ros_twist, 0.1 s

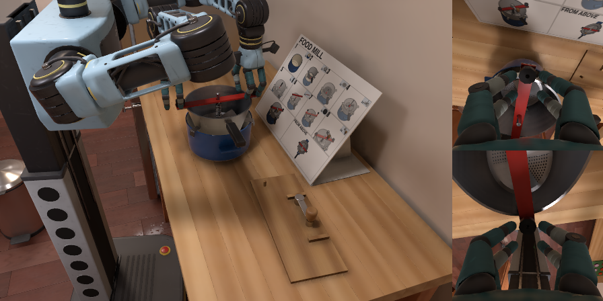R 250 28 182, 0 0 -100, 7 -100 0, 33, tips 19 -25 131, 19 25 132, -19 24 131, -19 -24 131. L 466 67 182, 0 0 -100, 37 -93 0, 33, tips 19 25 131, 19 -24 131, -19 -24 131, -19 24 131. Base. Camera 319 -849 680, 7 79 -61, 100 -9 0

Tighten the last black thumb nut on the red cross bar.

right_twist: {linear: {x: 0.025, y: -0.032, z: -0.001}, angular: {x: 0.01, y: 0.00, z: 2.07}}
right_gripper: {position: 0.033}
right_thumb: {thumb_x: 0.000, thumb_y: 0.000, thumb_z: 0.000}
right_index: {index_x: 0.000, index_y: 0.000, index_z: 0.000}
right_middle: {middle_x: 0.000, middle_y: 0.000, middle_z: 0.000}
right_ring: {ring_x: 0.000, ring_y: 0.000, ring_z: 0.000}
left_twist: {linear: {x: 0.033, y: -0.023, z: -0.003}, angular: {x: 0.00, y: 0.01, z: 2.11}}
left_gripper: {position: 0.033}
left_thumb: {thumb_x: 0.000, thumb_y: 0.000, thumb_z: 0.000}
left_index: {index_x: 0.000, index_y: 0.000, index_z: 0.000}
left_middle: {middle_x: 0.000, middle_y: 0.000, middle_z: 0.000}
left_ring: {ring_x: 0.000, ring_y: 0.000, ring_z: 0.000}
cmd_vel: {linear: {x: 0.000, y: 0.000}, angular: {z: 0.00}}
